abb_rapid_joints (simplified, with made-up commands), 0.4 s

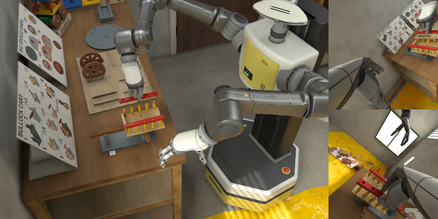R joints 106 60 -85 96 126 -53 -25, 665 -89 187, 6 2 -100, 23 97 4, 2, tips 16 37 134, 18 62 135, 7 49 68, -11 46 61. L joints -52 146 69 78 128 -59 -4, 689 322 292, 0 0 -100, -86 52 0, 104, tips 9 10 133, 25 -112 135, 7 -113 135, -11 -113 131. Torso joints 542. Base. Camera 996 826 1174, -29 -60 -74, -88 47 -3
T_ROB_R: MoveAbsJ [106.3,59.8,-84.9,95.9,126.3,-52.8,-25.2], v10, fine, tool0;
T_ROB_R: g_MoveTo 2.2;
T_ROB_R: Set_thumb [16.4,37.1,133.9];
T_ROB_R: Set_index [17.6,62.2,135.3];
T_ROB_R: Set_middle [7.1,48.9,67.7];
T_ROB_R: Set_ring [-10.6,46.2,60.6];
T_ROB_L: MoveAbsJ [-52.3,145.8,69.5,77.9,128.0,-59.4,-4.0], v10, fine, tool0;
T_ROB_L: g_MoveTo 103.7;
T_ROB_L: Set_thumb [8.8,10.0,133.1];
T_ROB_L: Set_index [24.9,-112.4,134.9];
T_ROB_L: Set_middle [6.5,-112.6,135.3];
T_ROB_L: Set_ring [-11.3,-113.2,131.3];
Set_torso [542.3];
Set_base [0.0,0.0,0.0];

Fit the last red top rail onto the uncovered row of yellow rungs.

T_ROB_R: MoveAbsJ [105.0,58.9,-85.5,97.1,124.2,-50.1,-24.1], v50, fine, tool0;
T_ROB_R: g_MoveTo 0.0;
T_ROB_R: Set_thumb [22.4,75.1,114.9];
T_ROB_R: Set_index [24.5,25.7,113.8];
T_ROB_R: Set_middle [7.0,48.1,67.7];
T_ROB_R: Set_ring [-10.6,45.7,60.5];
